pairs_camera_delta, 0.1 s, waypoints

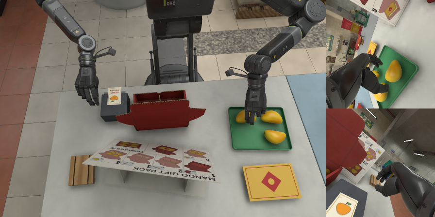R -274 -32 823, 7 85 52, 4 52 -86, 13, tips 15 33 124, 24 61 126, 6 61 125, -10 41 66, -21 39 60. L 380 18 868, 39 47 79, 29 -88 37, 66, tips 15 -7 124, 24 -87 126, 7 -88 125, -10 -41 66, -22 -39 60. Base. Camera 894, -3 -40 -92

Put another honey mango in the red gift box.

R: position x=+0 y=+1 z=+0 rotation rx=+0.4 ry=+0.3 rz=+0.0 grip=+1 thumb thumb_x=+0 thumb_y=+0 thumb_z=+0 index index_x=+0 index_y=+0 index_z=+0 middle middle_x=+0 middle_y=+0 middle_z=+0 ring ring_x=+0 ring_y=+0 ring_z=+0 little little_x=+0 little_y=+0 little_z=+0 | L: position x=+1 y=+10 z=+23 rotation rx=+0.4 ry=+0.1 rz=+0.7 grip=+5 thumb thumb_x=+0 thumb_y=+3 thumb_z=+0 index index_x=+0 index_y=-2 index_z=+0 middle middle_x=+0 middle_y=-3 middle_z=+0 ring ring_x=+0 ring_y=+0 ring_z=-1 little little_x=+0 little_y=+0 little_z=-1 | base forward=+0 left=+0 turn_left=+0.0
